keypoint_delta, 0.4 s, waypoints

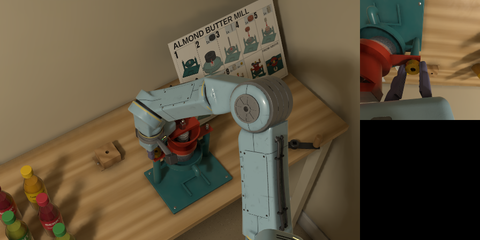R -68 1093 741, 1 100 -1, -65 0 -76, 27. Base. Camera 2062, 1 79 62, 100 -1 0

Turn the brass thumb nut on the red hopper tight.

R495500510491500464511500538 B500500500
